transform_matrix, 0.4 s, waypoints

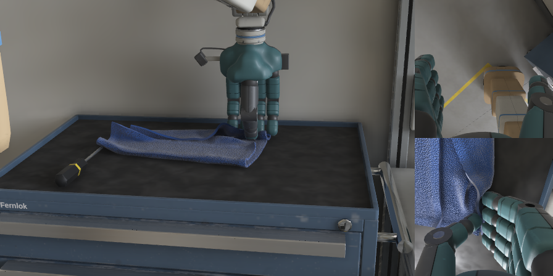R 351 -785 31, 1 -3 -100, 73 -68 3, 0, tips 0 -17 181, 43 7 184, 14 7 184, -14 7 184, -43 7 184. L 652 241 98, 0 0 -100, 0 -100 0, 156, tips 0 97 180, 43 -93 183, 14 -93 183, -14 -93 183, -43 -93 183. Camera -586 -41 407, 79 -53 -32, -56 -82 -3
right matrix: 0.683 0.730 0.014 0.351 0.730 -0.683 -0.026 -0.785 -0.009 0.028 -1.000 0.031; gripper: 0.000; thumb: 0.000 -0.017 0.181; index: 0.043 0.007 0.184; middle: 0.014 0.007 0.184; ring: -0.014 0.007 0.184; little: -0.043 0.007 0.184
left matrix: 1.000 0.000 -0.002 0.652 0.000 -1.000 0.002 0.241 -0.002 -0.002 -1.000 0.098; gripper: 0.156; thumb: 0.000 0.097 0.180; index: 0.043 -0.093 0.183; middle: 0.014 -0.093 0.183; ring: -0.014 -0.093 0.183; little: -0.043 -0.093 0.183

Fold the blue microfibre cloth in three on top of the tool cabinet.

right matrix: 0.683 0.730 0.015 0.348 0.730 -0.683 -0.026 -0.778 -0.009 0.028 -1.000 0.049; thumb: 0.000 0.014 0.165; index: 0.043 -0.006 0.178; middle: 0.014 -0.006 0.178; ring: -0.014 -0.006 0.178; little: -0.043 -0.006 0.178
left matrix: 1.000 0.000 -0.001 0.653 0.000 -1.000 0.001 0.241 -0.001 -0.001 -1.000 0.098
